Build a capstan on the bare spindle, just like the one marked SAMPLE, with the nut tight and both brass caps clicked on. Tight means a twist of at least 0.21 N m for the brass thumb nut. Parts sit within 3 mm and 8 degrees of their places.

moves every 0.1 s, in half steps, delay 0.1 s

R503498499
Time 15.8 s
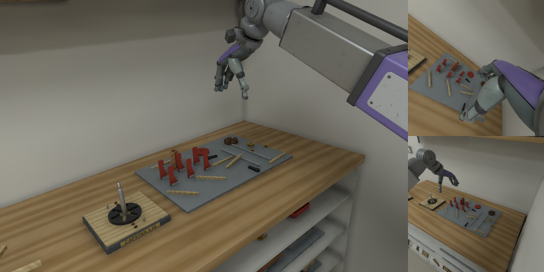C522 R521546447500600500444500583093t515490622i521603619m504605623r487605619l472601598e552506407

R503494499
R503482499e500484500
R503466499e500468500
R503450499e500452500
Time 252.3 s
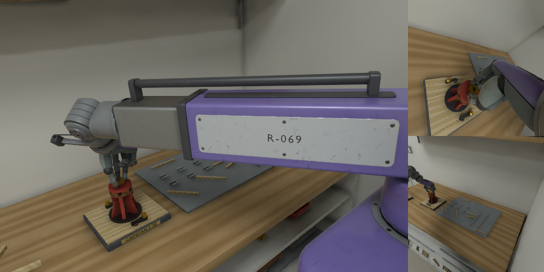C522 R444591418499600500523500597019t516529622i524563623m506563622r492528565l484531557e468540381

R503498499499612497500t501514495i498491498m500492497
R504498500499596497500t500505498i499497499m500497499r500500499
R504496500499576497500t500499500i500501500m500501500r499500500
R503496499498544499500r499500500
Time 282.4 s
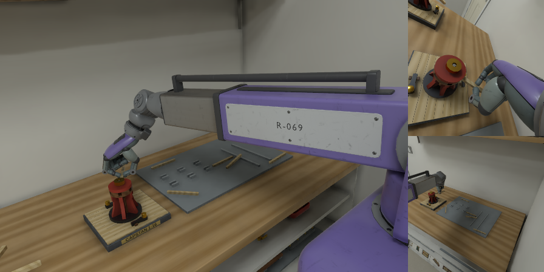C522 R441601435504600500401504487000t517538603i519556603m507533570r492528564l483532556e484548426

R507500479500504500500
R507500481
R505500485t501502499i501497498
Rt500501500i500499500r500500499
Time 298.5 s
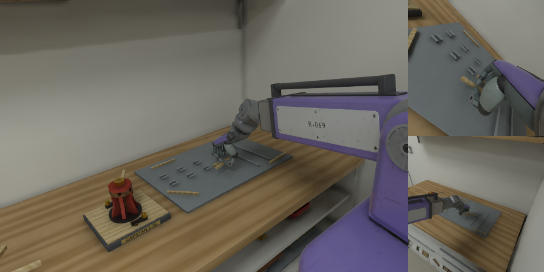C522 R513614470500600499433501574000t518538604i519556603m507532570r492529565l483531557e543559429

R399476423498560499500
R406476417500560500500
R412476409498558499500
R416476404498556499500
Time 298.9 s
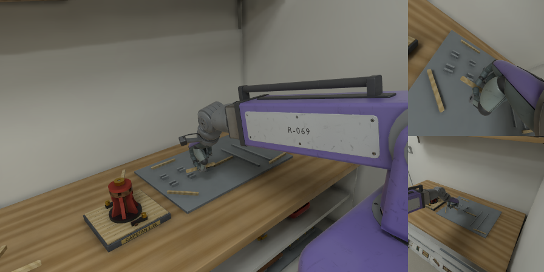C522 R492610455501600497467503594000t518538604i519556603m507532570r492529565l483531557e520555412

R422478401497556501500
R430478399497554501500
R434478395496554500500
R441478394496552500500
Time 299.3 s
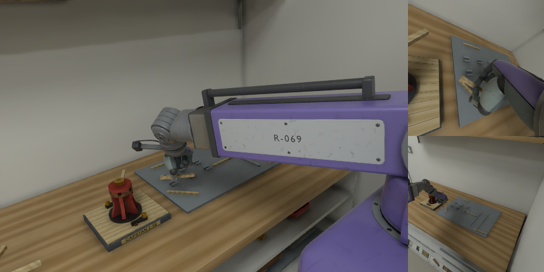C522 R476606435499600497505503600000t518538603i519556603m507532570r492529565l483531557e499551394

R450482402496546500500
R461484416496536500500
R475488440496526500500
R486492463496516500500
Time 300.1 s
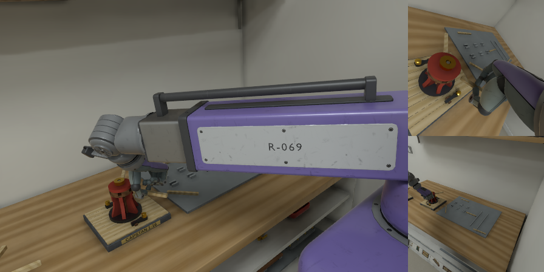C522 R463601410497600495542505590000t518538603i519556603m507532570r492529565l483531557e479547376

hold
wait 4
R504498502
hold
hold
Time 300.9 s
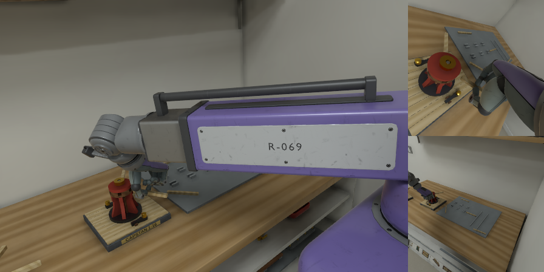C522 R463601410497600495542506590000t518538603i519556603m507532570r492529565l483531557e479547377

hold
R500498504503498499500
R497500505503494497500
R496500505
R497500503
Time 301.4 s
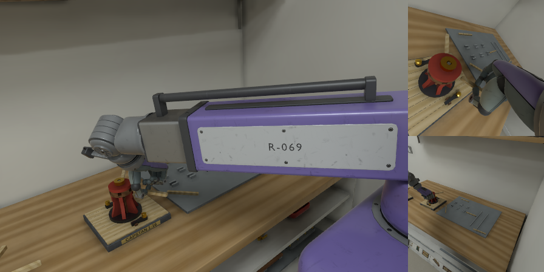C522 R463601411499600496540504591000t518538603i519556603m507532570r492529565l483531557e479547377

R497498501
hold
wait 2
R499498502
R497498503
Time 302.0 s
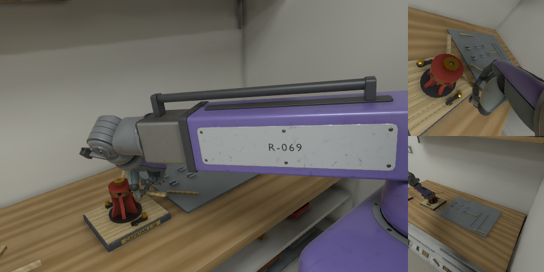C522 R462601411499600496540504592000t518538603i519556603m507532570r492529565l483531557e478547377

R497498503
hold
R502498501501498503500
hold
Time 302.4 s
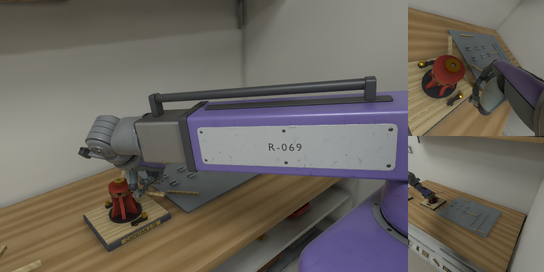C522 R461601412499600496540504592000t518538603i519556603m507532570r492529565l483531557e477547377

R502498501500500500500
R499500502
R492500503t500503498i501495497r500500498
R487500505
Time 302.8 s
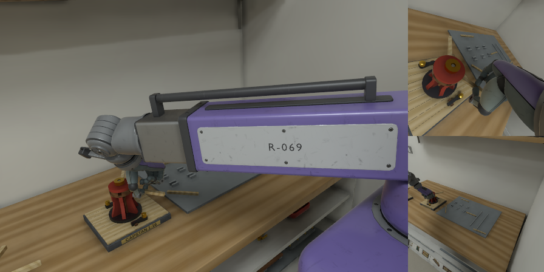C522 R461601412498600496540504592000t518538603i519556603m507532570r492529565l483531557e477547377

R483500508
R483500508
R487500505
R492500503t500502499i500498498r500500499
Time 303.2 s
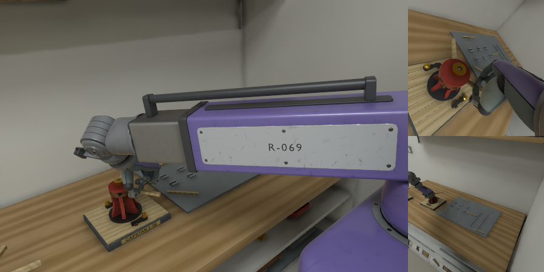C522 R458601413499600496540504592000t518538604i520556603m507532570r492529564l483531557e474548378

Rt501500500i500500501r500500501l500500501
R499500502t500499500i500501500r499500500l499500500
Rr500500499l501500500
Rt500498500i500501500r500500499l501500500
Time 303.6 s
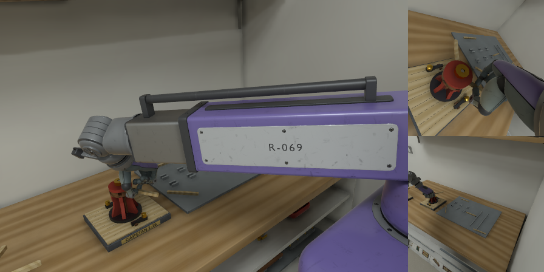C522 R456601413498600496540504592000t518537604i519557604m507532570r492529565l483531557e473548379

hold
Rt500494501i499505501m500500501r500500501l500500501
Rt500495500i499506501m500501508r500500503l500500502
Rt500497500m500501511r499502509l499500507
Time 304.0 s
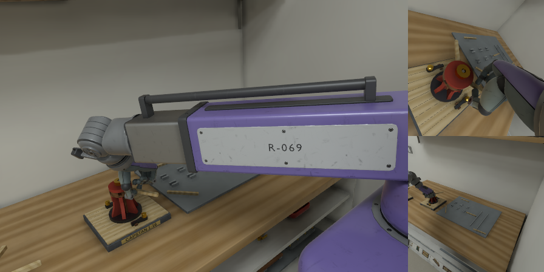C522 R456602414498600496540504592000t518533604i519561605m507532571r492529565l483531557e473548379

Ri500501500m500502511l500501510
Rt500501500r499502508l500501507
Rm499503505r500501503
Rm499501503r500501503l500501502
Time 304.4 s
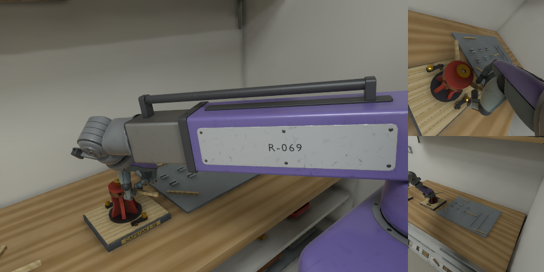C522 R456602414498600496540504592002t518532604i518563605m507534583r491531575l482532566e473548379

Rm500501503l500501505
Rm500501502
hold
hold
R504482502l500500501
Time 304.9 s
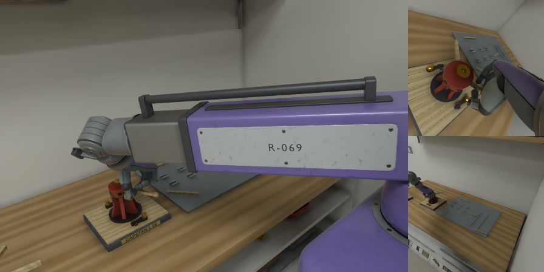C522 R456602414498600496540504592003t517532604i519563605m506536587r491532578l482532570e473548379

R508468510500498500500t500499500i499501500
R523470546500486500500
R538486586502472501500
R552508612502462501500
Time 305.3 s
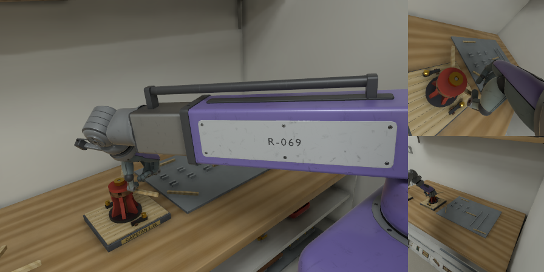C522 R459597419499600496534504594004t517532604i518564605m506536587r491532578l482532570e475544381

R560522618502458501500
R566528616502458501500
R570530616504458502500
R575530614504456502500
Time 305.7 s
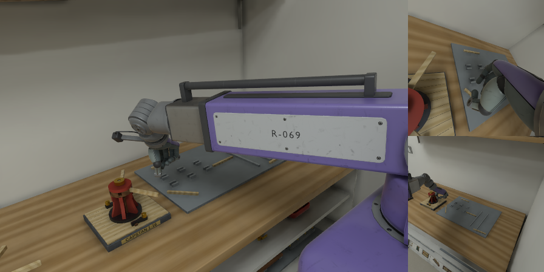C522 R470602442500600496507504600004t517531604i518564605m506536587r491532578l482532570e490547399

R580530609504456502500
R586530605504456500500
R589532603504456502500
R595532599504454502500
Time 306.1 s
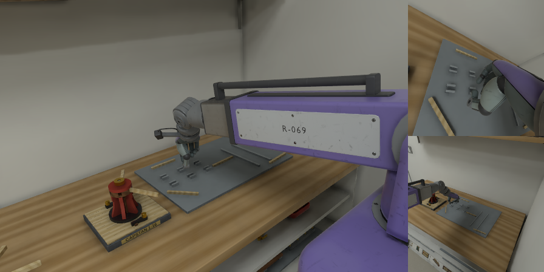C522 R485608463501600497476503597004t517531604i518564605m506536587r491532578l482532570e509553417

R600530594504454502500
R602530589504454502500
R598528578504458502500
R581522559504466502500
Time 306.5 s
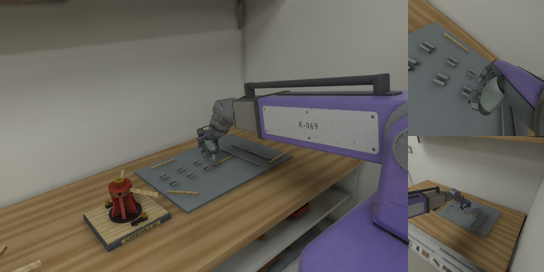C522 R502614480501600498451502587004t517531604i518564605m506536587r491532578l482532570e530558436

R556514537504476502500
R529506518502488501500
hold
R503498499
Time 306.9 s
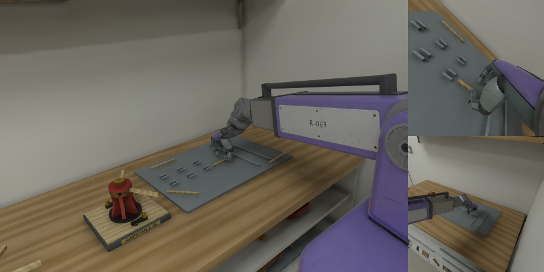C522 R514617489499600500436500577004t517531604i518564605m506536587r491532578l482532570e543562446

hold
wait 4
R499498497
hold
hold
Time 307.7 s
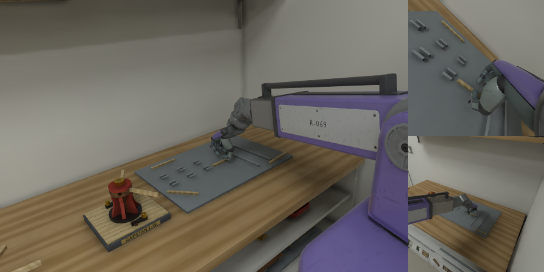C522 R514617489500600500436500577004t517531604i518564605m506536587r491532578l482532570e543562446

hold
R501512498
R501524498
R501530498
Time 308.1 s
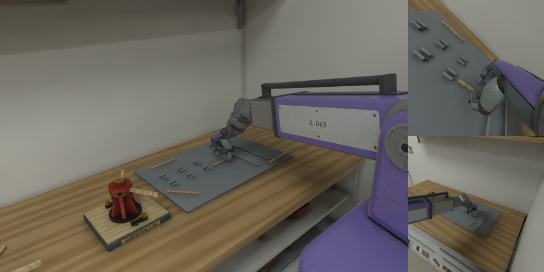C522 R514617488500600500436500577004t517531604i518564605m506536587r491532578l482532570e543562446

R501528498
R501518498
hold
hold
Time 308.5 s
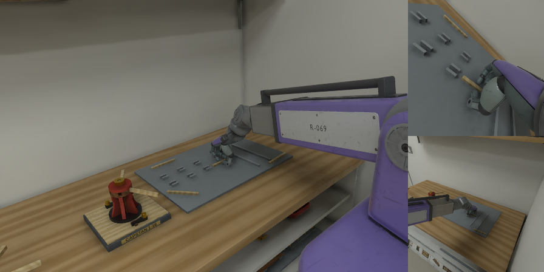C522 R514623488499600500436499577004t517531604i518564604m506536587r491532578l482532570e543567446

Rt500502500i500499501
Rt500505500i500496500
hold
Ri500496500
Ri500496500
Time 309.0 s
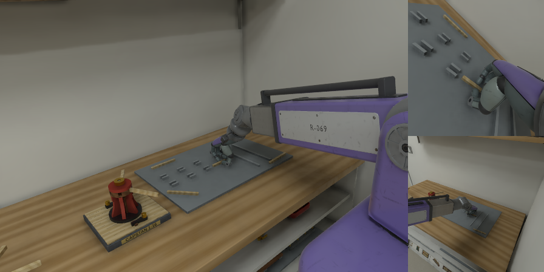C522 R514623488499600500436499577000t517535604i519561603m506536587r491532578l482532570e543567446

Rt500501500
Rt500502501i500496500
Rt500501500i500500501
Rt500501499i500498499m500499498r500499498l500500499
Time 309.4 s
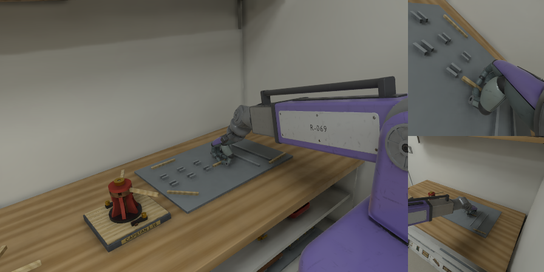C522 R514623488499600500436499577000t517537604i519557603m506536587r491532578l482532570e543567446

R502504501t501503498i501496498m500498496r500499496l501499496
Rm500498496l502499496
Rt501504498i501496498m500498496r500499496l502500496
Rt500504499m500498496r500499496l502500496
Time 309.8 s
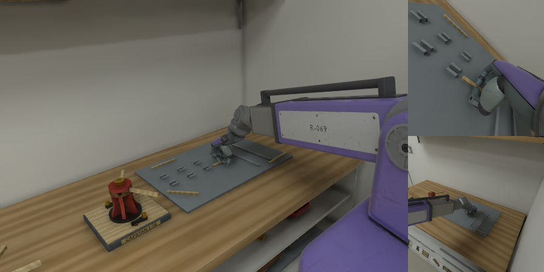C522 R514623488500600500436500577000t518538603i519557603m506535584r491531576l483531567e543567446

Rm500498496r500499496l501499496
Rm500499496r500499496l501499496
Rm500499496r500499496l500499496
R501496498m501499496r500499496
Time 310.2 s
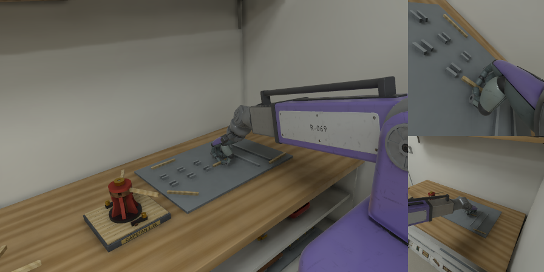C522 R514623488500600500436500577000t518538603i520557603m506533579r492530572l484531562e543567446

R501484498m501499496r500499496l500500498
R500472500m500499496r500500496l500501498
R502464501t501504498m500500497r500500496
R503470499
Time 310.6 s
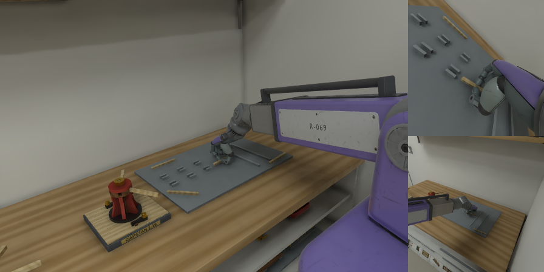C522 R514621488500600500436500577000t517538604i520557603m507531574r492529567l483530558e543565446

Rm500501498r500500496
hold
hold
R487494490
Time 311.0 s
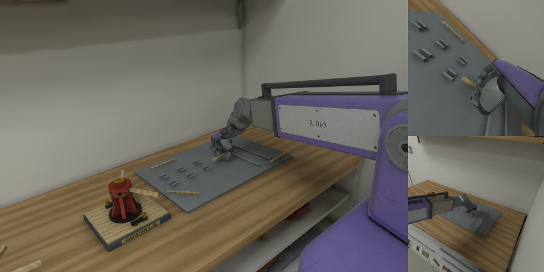C522 R514617488500600500436500577000t518538604i520557603m507532571r492529564l483531556e543562446

R470488475498500499500
R443480452499502497500
R423476434499504497500
R410474419498504499500
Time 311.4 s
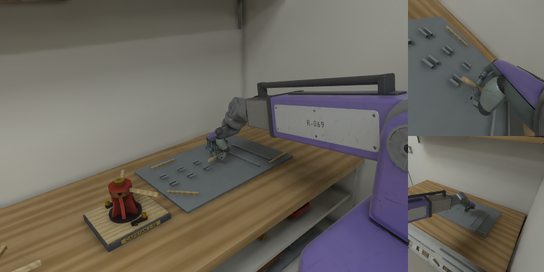C522 R508615484500600500436501577000t518538604i520557603m507532571r492529564l483531556e538560442

R408476414498504499500
R411474411498504499500
R412474409496504498500
R413474407496504500500
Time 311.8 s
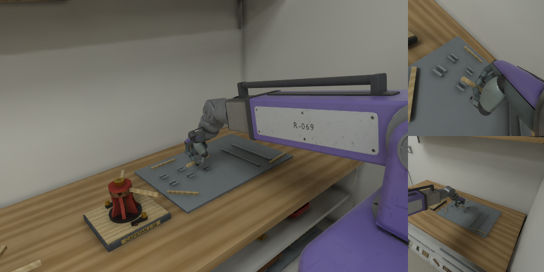C522 R490610467502600499439502579000t518538604i520557603m507532571r492529564l483531556e522555427

R416474404496504500500
R418474401498504499500
R423474403498504499500
R434478410
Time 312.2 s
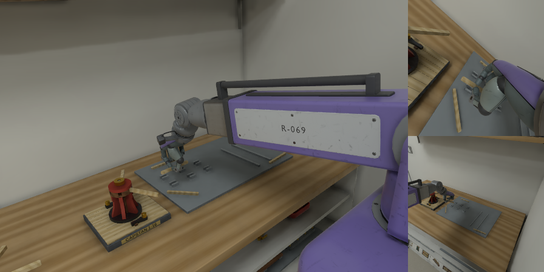C522 R473605448503600497441504581000t518538604i520557603m507532571r492529564l483531556e508551411

R447480425497502501500
R462486448497502501500
R477490468
R491494485
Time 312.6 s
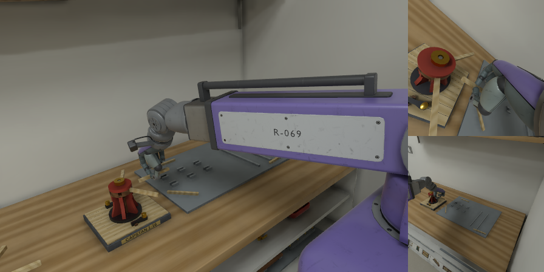C522 R461602433503600496443505582000t518538604i520557603m507532571r492529564l483531556e499548399

R498496495498500499500
hold
hold
hold
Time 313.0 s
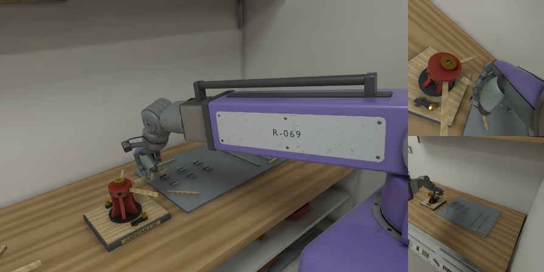C522 R460601431504600495443506582000t518538604i520557603m507532571r492529564l483531556e497547397

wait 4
R504500500
hold
R504498502
hold
hold
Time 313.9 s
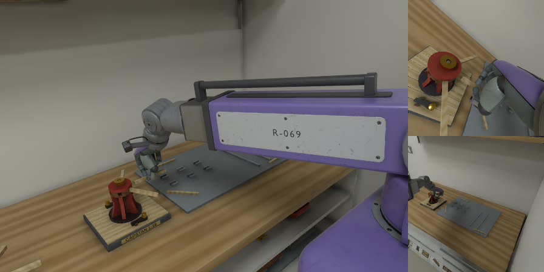C522 R460601431504600495443506582000t518538604i520557603m507532571r492529564l483531556e497547397

hold
R496498498498496499500
R490498498496494498500
R490496498498494499500
R495498496
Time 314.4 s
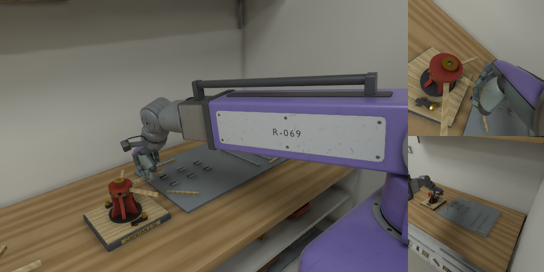C522 R459601431505600494441508581000t518538604i520557603m507532571r492529564l483531556e496547398

hold
hold
Rt501505497i500497499m500500499
hold
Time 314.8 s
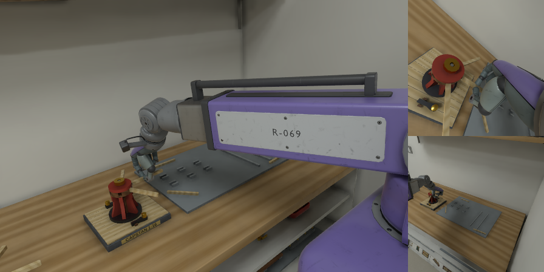C522 R458601430504600494441507580000t518538604i520557603m507532571r492529564l483531556e496547398

hold
R502496501498500499500
R500496500496500498500
R498498499
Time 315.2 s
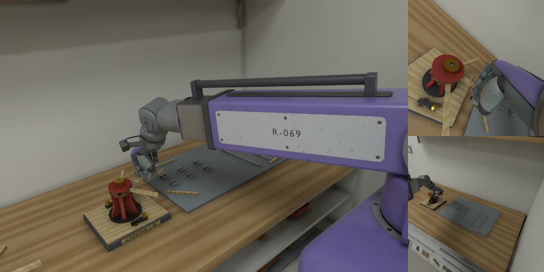C522 R458601430505600494441508580000t518538603i519557603m507532570r492529564l483531556e495547398

R497498497
hold
hold
hold
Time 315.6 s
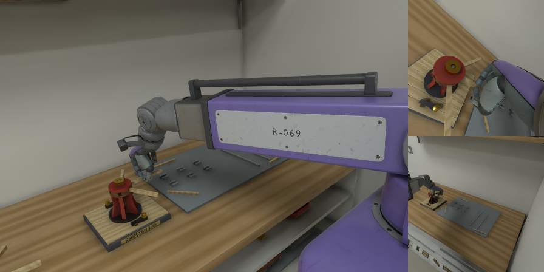C522 R457601430505600493441509580000t518538603i519557603m507532570r492529564l483531556e494546398

R497498497
R493498492
R489500486500502500500
R488500483500504500500i501495498
R487502485
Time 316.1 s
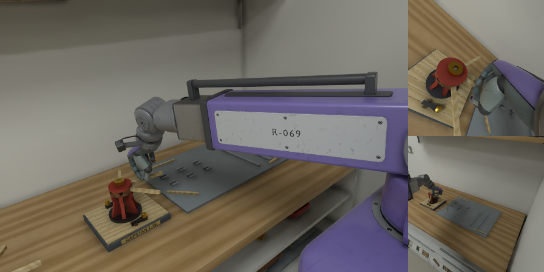C522 R456601428505600493441509580000t518539603i519557603m507532570r492529564l483531556e493546397

R490500489500502500500t501503498i501497498r500500499
R494500493t500501499i500499499
R499500497t500500499i500501500r499500500l500500499
R501500498t500499500r499500500l500500499
